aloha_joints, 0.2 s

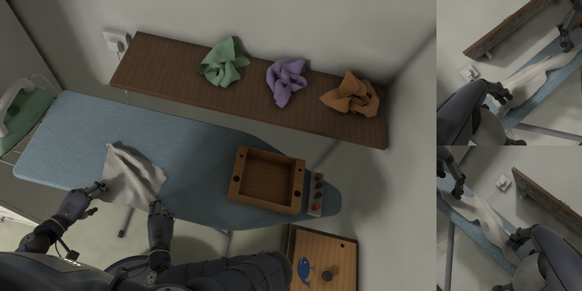R joints 33 35 -119 107 -59 -81 116, 327 -69 873, 56 18 -81, 77 25 59, 69, tips 15 5 125, 24 89 125, 6 89 125, -10 40 66, -21 39 59. L joints -40 0 -3 109 -76 14 69, 337 133 873, 56 -18 -81, -77 25 -59, 70, tips 15 -4 124, 24 -89 125, 6 -89 125, -10 -40 66, -21 -39 60. Torso joints 867. Base. Camera 120 -253 1833, 47 5 -88, 22 -97 7
[-0.703, 0.005, -0.056, 1.896, -1.326, 0.252, 1.204, 0.73, 0.015, -0.004, 0.124, 0.024, -0.089, 0.125, 0.006, -0.089, 0.125, -0.010, -0.040, 0.066, -0.021, -0.039, 0.060, 0.576, 0.618, -2.074, 1.873, -1.037, -1.417, 2.020, 0.72, 0.015, 0.005, 0.125, 0.024, 0.089, 0.125, 0.006, 0.089, 0.125, -0.010, 0.040, 0.066, -0.021, 0.039, 0.059, 0.867, 0.000, 0.000, 0.000]

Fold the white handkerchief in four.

[-0.696, -0.007, -0.045, 1.876, -1.300, 0.268, 1.169, 0.73, 0.015, -0.004, 0.124, 0.024, -0.089, 0.125, 0.006, -0.090, 0.125, -0.010, -0.040, 0.066, -0.021, -0.039, 0.060, 0.569, 0.613, -2.072, 1.854, -1.040, -1.412, 2.029, 0.72, 0.015, 0.005, 0.125, 0.024, 0.089, 0.125, 0.006, 0.089, 0.125, -0.010, 0.040, 0.065, -0.022, 0.039, 0.059, 0.867, 0.000, 0.000, 0.000]
